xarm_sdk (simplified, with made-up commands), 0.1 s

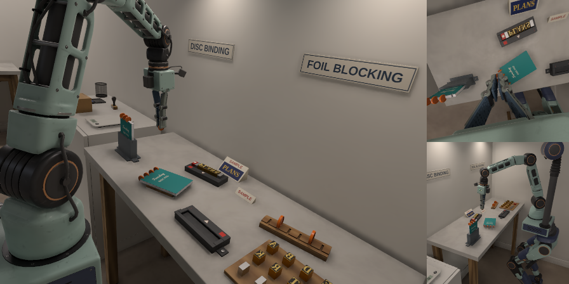R 414 289 201, 8 0 -100, 12 -99 1, 4. Base. Camera 13 -504 491, 59 72 -37, 80 -60 10
arm.set_servo_cartesian([413.9, 289.0, 200.6, 179.2, -4.6, 7.2])
arm.set_gripper_position(22)
base.move(0.0, 0.0, 0.0)

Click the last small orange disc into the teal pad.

arm.set_servo_cartesian([394.0, 353.5, 208.3, 179.8, -5.2, 6.2])
arm.set_gripper_position(0)
base.move(0.0, -0.2, 0.0)
